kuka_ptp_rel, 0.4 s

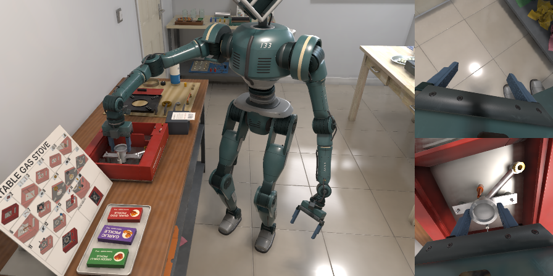R joints 76 35 -85 48 83 -80 -15, 600 -347 882, 0 -1 -100, -47 88 -1, 57. L joints -11 18 -1 34 -63 25 -123, 224 370 468, 51 -17 -84, -35 -94 -2, 110. Torso joints 433. Base. Camera 1325 553 1618, -71 -46 -53, -54 84 -1

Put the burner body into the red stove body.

R: PTP_REL {A1 -0.06, A2 -0.20, A3 -0.01, A4 -0.30, A5 -0.09, A6 0.14, A7 -0.06}
R: GRIP(67.4)
L: PTP_REL {A1 -0.03, A2 0.02, A3 -0.06, A4 0.08, A5 -0.04, A6 -0.05, A7 0.12}
